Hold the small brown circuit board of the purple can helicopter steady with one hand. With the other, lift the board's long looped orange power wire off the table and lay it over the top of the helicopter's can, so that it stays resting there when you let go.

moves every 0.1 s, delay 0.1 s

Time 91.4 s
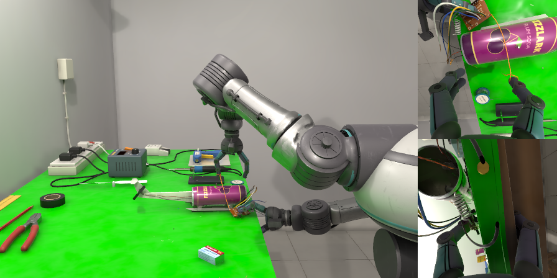C512 R521594465406516530514599490035t500478596i508523597m492525596e615572447 L516572488501600500401501517058t500535596i508466597m492466597e507510436

hold
hold
hold
hold
Lt500502501
hold
hold
hold
Lt500500499
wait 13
Ri500486497
hold
hold
Lt500501500
Lt500501500
Lt500501500
Lt500499500
Lt500499500
hold
Lt500501500
hold
hold
hold
hold
hold
Lt500501500
hold
Lt500502500
hold
hold
hold
hold
hold
Lt500500499
hold
hold
hold
hold
Lt500501500
hold
hold
hold
hold
Lt500501501
hold
hold
hold
hold
hold
hold
Lt500501499
hold
hold
hold
hold
hold
hold
hold
hold
L499500497495517500500
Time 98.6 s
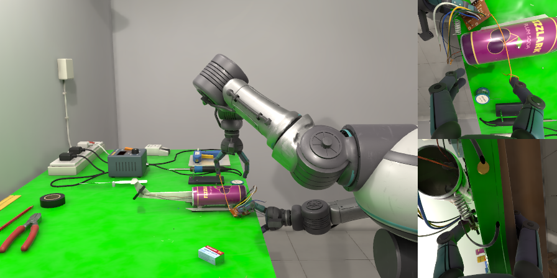C512 R521594465406516530514599490035t500478596i508523597m492525596e615572447 L516572488501600500401501517058t500535596i508466597m492466597e507510436

L498501494490534499500
L496503493489538496500
L493503494489538494500
L491503495488537492500
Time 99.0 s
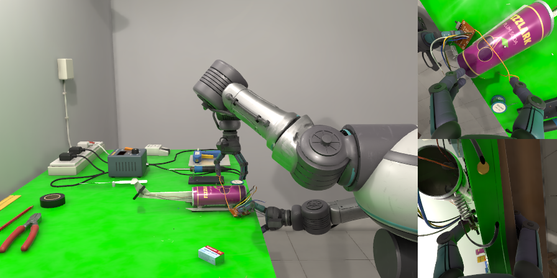C512 R521594465406516530514598490035t500478596i508523597m492525596e615572447 L514573485501599484424512564058t500535596i508466597m492466597e507514439

L491504496488535491500t500500501
L493504498488531491500
L494504499488526491500
L495505498488518492500
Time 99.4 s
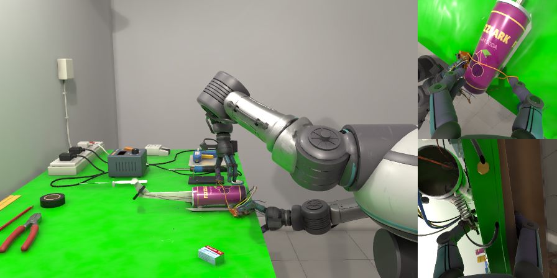C512 R521594465406516530514598490035t500478596i508523597m492525596e615572447 L511575484503593464464534587057t500535597i508466597m492466597e510520445

L496506498489512493500
L497506497491508495500t500501499
L499506496493505497500
hold
